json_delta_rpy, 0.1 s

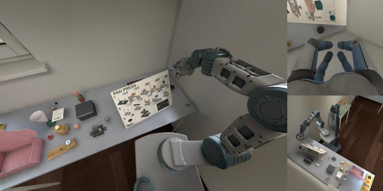R 527 -136 1086, 61 -3 -79, 65 -55 52, 25, tips 0 -22 157, 22 0 157, 0 22 157, -22 0 158. Base. Head -6 54. Camera 12 156 1555, 58 -6 -81, -10 -100 0

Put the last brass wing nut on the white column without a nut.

{"arm": {"position": {"x": -6.0, "y": -5.4, "z": -10.0}, "rotation": {"roll": -2.1, "pitch": 2.1, "yaw": 2.9}}}
